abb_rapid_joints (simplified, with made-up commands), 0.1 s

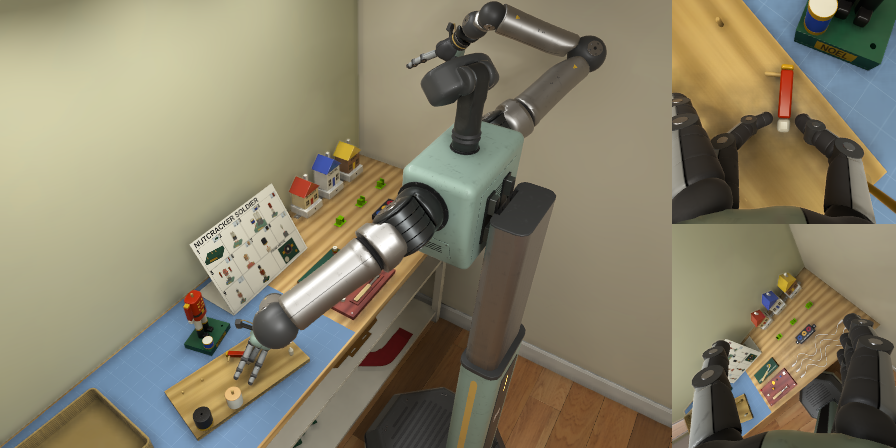R joints 48 124 -11 129 -72 20 -101, 401 -482 630, 63 -11 -77, -58 -73 -36, 126, tips 0 -75 145, 23 74 147, 0 74 147, -23 74 147. L joints 45 61 -93 99 -23 -53 -135, 489 408 33, 45 31 -84, 56 -83 0, 25, tips 0 22 145, 23 -101 131, 0 -21 146, -23 -101 131. Torso joints 935. Base. Camera -367 1024 1366, 48 -60 -64, -80 -60 -4
T_ROB_R: MoveAbsJ [48.3,124.0,-10.5,129.1,-71.7,20.3,-100.7], v10, fine, tool0;
T_ROB_R: g_MoveTo 126.1;
T_ROB_R: Set_thumb [0.0,-75.3,145.1];
T_ROB_R: Set_index [23.0,73.6,146.7];
T_ROB_R: Set_middle [0.0,73.6,146.7];
T_ROB_R: Set_ring [-23.0,73.6,146.7];
T_ROB_L: MoveAbsJ [45.0,61.5,-92.8,99.0,-23.5,-53.3,-134.8], v10, fine, tool0;
T_ROB_L: g_MoveTo 25.3;
T_ROB_L: Set_thumb [0.0,22.3,144.5];
T_ROB_L: Set_index [23.0,-101.1,130.6];
T_ROB_L: Set_middle [0.0,-20.7,146.2];
T_ROB_L: Set_ring [-23.0,-100.8,130.8];
Set_torso [935.1];
Set_base [0.0,0.0,0.0];

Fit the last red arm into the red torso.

T_ROB_R: MoveAbsJ [48.2,124.0,-10.5,129.1,-71.7,20.2,-100.7], v10, fine, tool0;
T_ROB_L: MoveAbsJ [45.0,61.4,-92.8,98.9,-23.4,-53.2,-134.9], v20, fine, tool0;
T_ROB_L: g_MoveTo 19.4;
T_ROB_L: Set_thumb [0.0,18.3,144.5];
T_ROB_L: Set_index [23.0,-103.4,128.4];
T_ROB_L: Set_middle [0.0,-16.7,146.2];
T_ROB_L: Set_ring [-23.0,-103.1,128.6];
Set_base [-0.1,0.0,0.0];
